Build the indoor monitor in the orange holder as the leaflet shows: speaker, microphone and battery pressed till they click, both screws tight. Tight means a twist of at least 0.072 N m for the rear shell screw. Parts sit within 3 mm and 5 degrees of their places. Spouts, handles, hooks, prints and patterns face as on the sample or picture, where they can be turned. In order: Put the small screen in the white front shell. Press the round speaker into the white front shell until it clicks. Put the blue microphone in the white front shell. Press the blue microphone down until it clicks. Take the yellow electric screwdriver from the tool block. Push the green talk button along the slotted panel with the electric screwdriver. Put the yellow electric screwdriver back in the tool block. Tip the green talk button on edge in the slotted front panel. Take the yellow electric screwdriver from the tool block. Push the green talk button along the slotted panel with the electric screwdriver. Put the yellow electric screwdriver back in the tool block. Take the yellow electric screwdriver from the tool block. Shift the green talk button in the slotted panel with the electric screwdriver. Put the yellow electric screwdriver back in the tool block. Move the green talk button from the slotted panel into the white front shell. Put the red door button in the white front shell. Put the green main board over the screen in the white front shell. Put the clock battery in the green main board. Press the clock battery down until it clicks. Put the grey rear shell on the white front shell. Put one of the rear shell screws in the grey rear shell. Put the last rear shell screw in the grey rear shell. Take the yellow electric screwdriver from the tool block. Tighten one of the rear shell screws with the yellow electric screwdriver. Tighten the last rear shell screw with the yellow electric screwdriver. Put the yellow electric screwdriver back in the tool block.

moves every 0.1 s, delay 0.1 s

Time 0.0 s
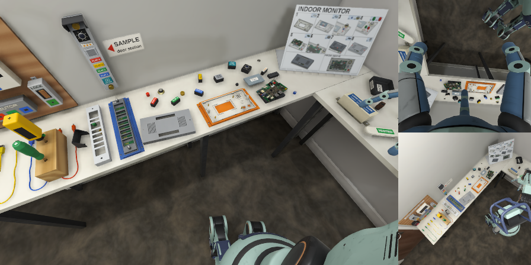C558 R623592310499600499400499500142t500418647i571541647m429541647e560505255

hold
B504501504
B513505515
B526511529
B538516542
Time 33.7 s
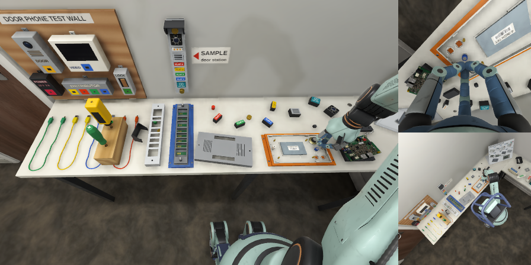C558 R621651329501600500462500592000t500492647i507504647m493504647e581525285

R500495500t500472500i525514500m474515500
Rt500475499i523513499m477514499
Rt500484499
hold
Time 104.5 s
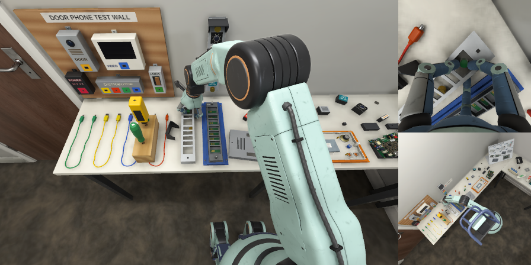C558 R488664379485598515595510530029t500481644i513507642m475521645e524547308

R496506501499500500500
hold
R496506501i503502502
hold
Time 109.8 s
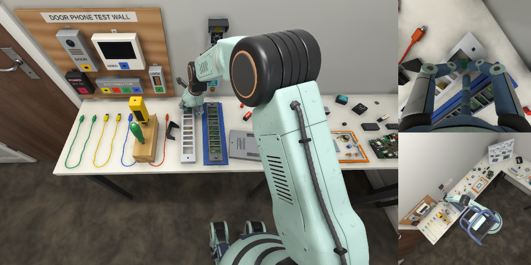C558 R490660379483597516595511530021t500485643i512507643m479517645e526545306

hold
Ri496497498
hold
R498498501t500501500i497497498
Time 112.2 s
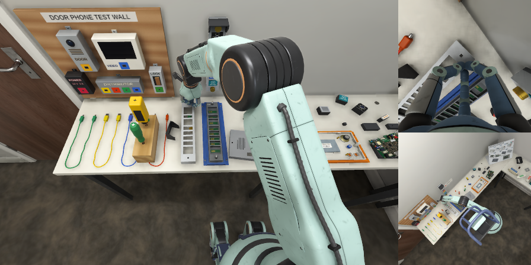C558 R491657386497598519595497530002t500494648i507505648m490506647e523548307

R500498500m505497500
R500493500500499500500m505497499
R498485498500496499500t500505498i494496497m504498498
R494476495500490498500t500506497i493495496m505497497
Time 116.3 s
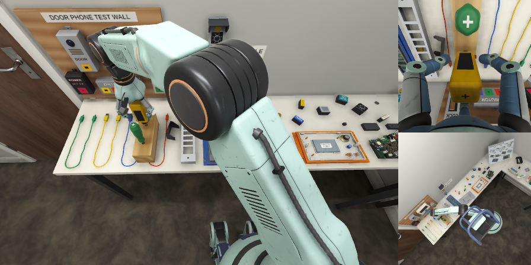C558 R445628351500600500412501548062t500461647i534520647m466519647e503541292

hold
hold
Rt500506500i495497500m506497500
Rt500512500i490494500m511494500
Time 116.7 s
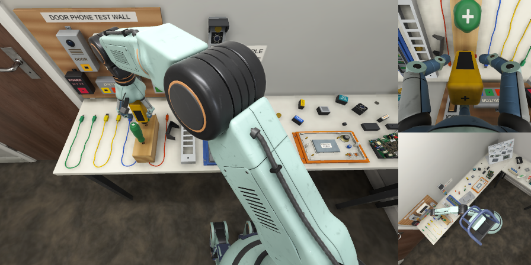C558 R445628352500600500412500548059t500462647i533519647m467519647e503541292

Rt500512500i490494500m511494500
Rt500505500i496497500m502499499
Rt500510496i486491494m513493494
R500500500t500521489i472482483m526485484
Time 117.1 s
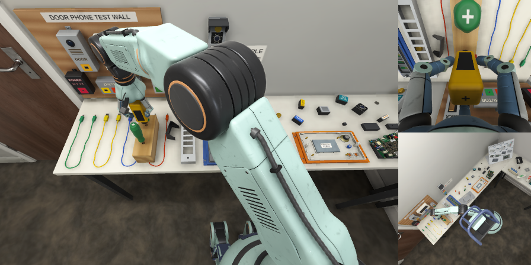C558 R445628352500600500412500548045t500470647i528517647m475515647e503541292

Rt500530484i463477474m535480476
Rm533482478
Rt500528485i465477476m532483479
hold
Ri466476476
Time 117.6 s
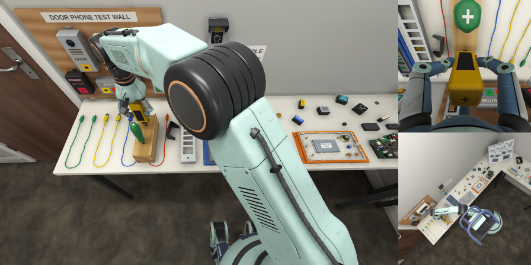C558 R445628352500600500412500548039t500472645i525517646m478513645e503541292

hold
hold
R500494500
R500488500
R500481500
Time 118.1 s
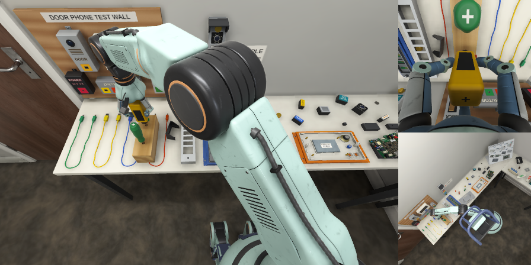C559 R445627352500600500412500548039t500472645i525516646m478513645e504541291

R500475500
R500472499
R500473499
R500473500i466475476m531483480
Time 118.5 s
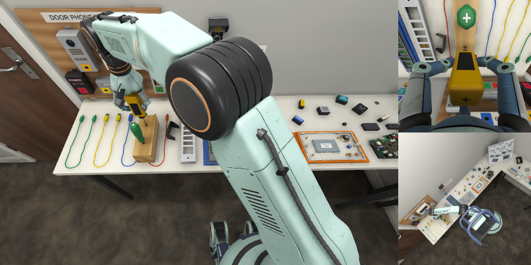C558 R445618352500600500412500548039t500472645i525516646m478513645e505539290

R502475500500498500500
R508481500502489500500
R514487499503480500500
R518493499503475499500
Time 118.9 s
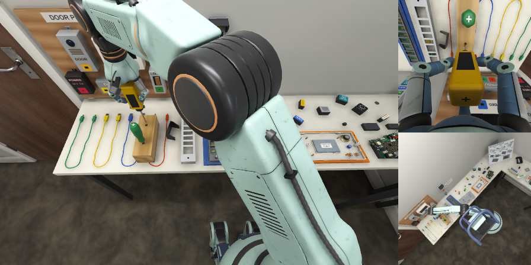C559 R447607352500600501409500542039t500472645i526516646m478513645e507535288

R519497499504473498500
R519500499504473498500t500528486i466474476
R519500499504473498500
R519500499504473497500
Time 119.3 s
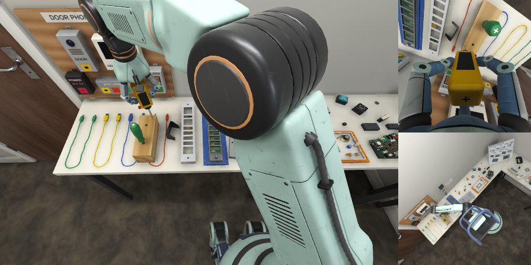C558 R456606351500600507400500498039t500472645i526516646m479513645e515526283

R518500500504473497500
R517502500503472496500
R518503500504472496500
R517504500504473496500
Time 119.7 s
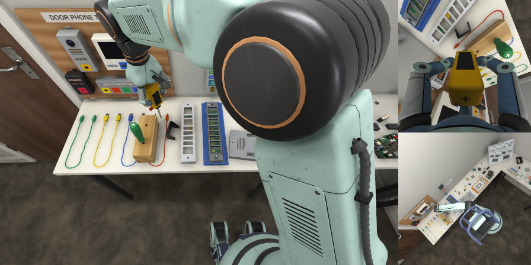C558 R463607351501599513410506458039t500472645i526516646m479513645e520521280

R516503500504473496500i466474475m530484481
R516505501504473495500
R516506501504473494500
R515507501504474494500
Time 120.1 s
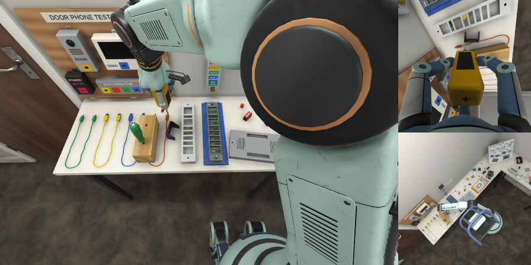C558 R471609352500598519435514426039t500472645i526515646m479513645e524518277

R515507501505473494500
R515507501505473494500
R514507501504473493500m529484482
R514508501504474492500
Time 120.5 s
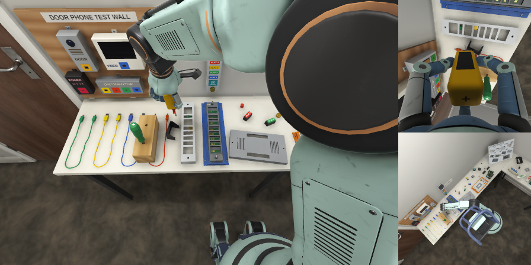C558 R477612352500597525466523409039t500472645i526515646m479513645e527516275

R515507501504474492500
R515507501504474492500
R514508502504475492500
R513511503504476492500
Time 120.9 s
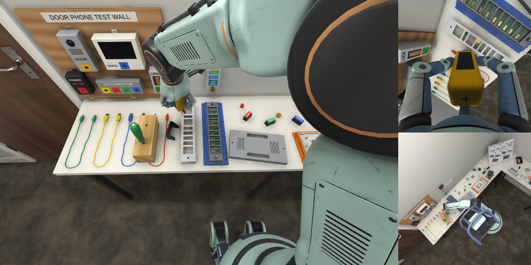C558 R483616353500595530508530405039t500472645i526515646m479513645e530514273

R512514504504480493500t500529485i465474474m528484483
R508514505503487496500
R504511505501495498500
R501506503
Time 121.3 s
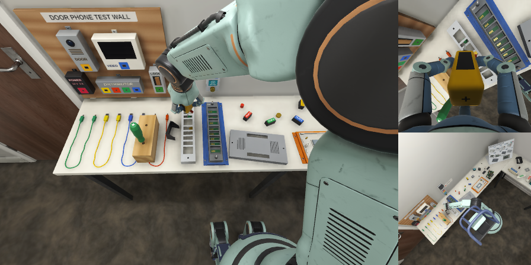C558 R488622355499594535538533414039t500472645i526515646m479513645e531515275

hold
hold
hold
hold
R500499503498502501500i466474474m527484484
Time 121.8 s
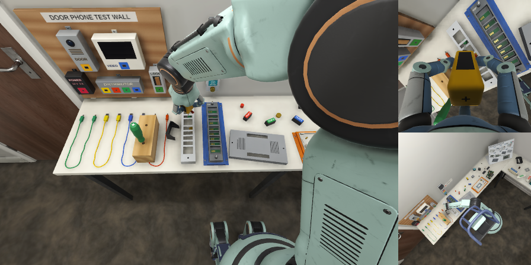C558 R488623355500594535538532414039t500472645i526515646m479513645e531515275

R499499506496505502500
R498499510493508502500
R497498514491511503500
R497498515490512503500
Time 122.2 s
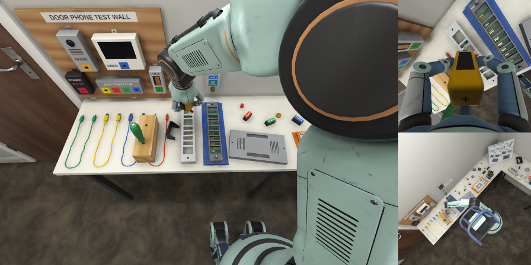C558 R487623359500596527529526408039t500472645i526515646m479513645e529519280

R497498515490512502500
R496498515490513502500
R497499514491512501500
R498499511493509501500
